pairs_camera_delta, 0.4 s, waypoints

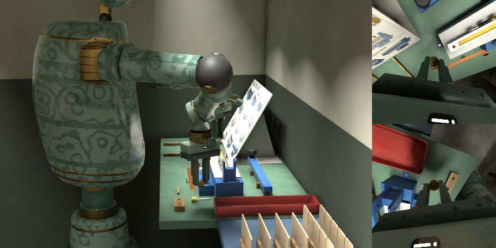R 43 166 1677, 1 98 22, -84 12 -53, 24. L 117 46 2080, 2 98 22, -65 18 -74, 22. Base. Camera 1425, -1 -98 -21

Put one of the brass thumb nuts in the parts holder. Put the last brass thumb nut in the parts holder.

R: position x=-4 y=+64 z=-4 rotation rx=-0.1 ry=+29.2 rz=+6.4 grip=-8 | L: position x=+1 y=+62 z=+27 rotation rx=+0.6 ry=+39.3 rz=+9.2 grip=-6 | base forward=+0 left=+0 turn_left=+0.0
